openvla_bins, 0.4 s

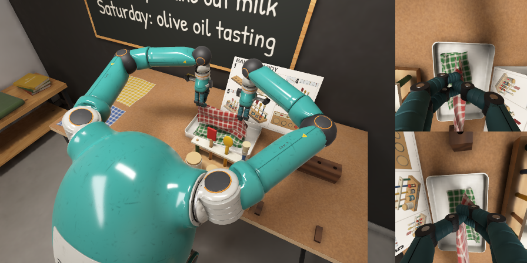R 199 -64 973, 5 64 77, -46 70 -55, 0, tips 0 1 142, 12 0 142, -12 11 147. L 27 -130 1039, 5 64 77, 47 -69 54, 0, tips 0 -5 140, 12 -9 145, -12 -6 144. Base. Camera 828, 0 -70 -71

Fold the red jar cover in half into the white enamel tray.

125 127 117 128 128 128 0 128 128 128 128 128 128 128 128 128 124 127 118 128 128 128 0 128 128 128 128 128 128 128 128 128 128 128 128
